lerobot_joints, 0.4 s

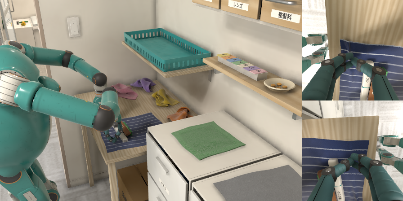R joints 67 41 -72 103 68 -85 -105, 401 -98 40, 0 -1 -100, -100 0 0, 0, tips 0 -4 145, 12 4 146, -12 4 147. L joints 67 43 -71 103 -110 84 73, 404 109 40, -1 0 -100, 100 1 -1, 0, tips 0 5 143, 12 -6 146, -12 -5 146. Torso joints 485. Base. Camera 87 -1371 868, 34 84 -43, 92 -39 -3
{"right_j1.pos": 67.0, "right_j2.pos": 41.1, "right_j3.pos": -71.8, "right_j4.pos": 103.2, "right_j5.pos": 68.2, "right_j6.pos": -84.5, "right_j7.pos": -105.2, "right_grip.pos": 0, "right_thumb_x.pos": 0.0, "right_thumb_y.pos": -4.4, "right_thumb_z.pos": 145.3, "right_index_x.pos": 11.5, "right_index_y.pos": 3.6, "right_index_z.pos": 146.4, "right_middle_x.pos": -11.5, "right_middle_y.pos": 3.7, "right_middle_z.pos": 146.8, "left_j1.pos": 66.5, "left_j2.pos": 42.8, "left_j3.pos": -71.2, "left_j4.pos": 102.8, "left_j5.pos": -110.5, "left_j6.pos": 83.7, "left_j7.pos": 73.5, "left_grip.pos": 0, "left_thumb_x.pos": 0.0, "left_thumb_y.pos": 4.9, "left_thumb_z.pos": 142.8, "left_index_x.pos": 11.5, "left_index_y.pos": -6.3, "left_index_z.pos": 146.4, "left_middle_x.pos": -11.5, "left_middle_y.pos": -5.2, "left_middle_z.pos": 146.5, "t1.pos": 484.5, "forward.pos": 0.0, "left.pos": 0.0, "turn_left.pos": 0.0}

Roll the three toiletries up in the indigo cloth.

{"right_j1.pos": 67.1, "right_j2.pos": 41.7, "right_j3.pos": -71.6, "right_j4.pos": 101.2, "right_j5.pos": 68.7, "right_j6.pos": -83.8, "right_j7.pos": -107.7, "right_grip.pos": 0, "right_thumb_x.pos": 0.0, "right_thumb_y.pos": -3.4, "right_thumb_z.pos": 145.3, "right_index_x.pos": 11.5, "right_index_y.pos": 2.7, "right_index_z.pos": 145.9, "right_middle_x.pos": -11.5, "right_middle_y.pos": 3.4, "right_middle_z.pos": 146.5, "left_j1.pos": 66.6, "left_j2.pos": 42.8, "left_j3.pos": -71.1, "left_j4.pos": 100.6, "left_j5.pos": -110.0, "left_j6.pos": 83.1, "left_j7.pos": 71.3, "left_grip.pos": 0, "left_thumb_x.pos": 0.0, "left_thumb_y.pos": -7.7, "left_thumb_z.pos": 137.0, "left_index_x.pos": 11.5, "left_index_y.pos": 5.7, "left_index_z.pos": 141.4, "left_middle_x.pos": -11.5, "left_middle_y.pos": 6.2, "left_middle_z.pos": 141.6, "t1.pos": 484.5, "forward.pos": 0.0, "left.pos": 0.2, "turn_left.pos": 0.0}
